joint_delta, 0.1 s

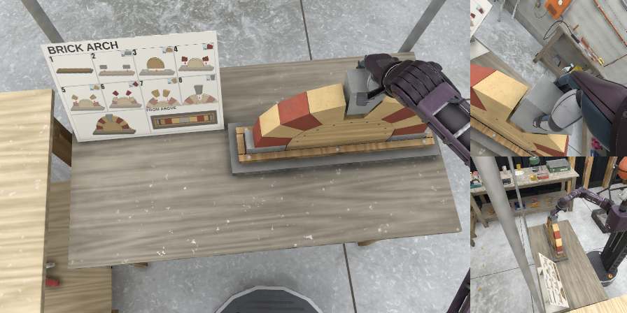R joints 113 32 -105 75 87 -62 38, 639 -133 1102, 0 -1 -100, 99 13 0, 49, tips 13 11 105, 18 73 106, 3 73 105, -10 73 102, -23 74 91. Torso joints 650. Base. Camera 218 129 1873, 32 1 -95, 2 -100 0

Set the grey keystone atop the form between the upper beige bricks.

R487506496517482513516485t503544483i500477496m501484497r501493499l500499500 B500500500
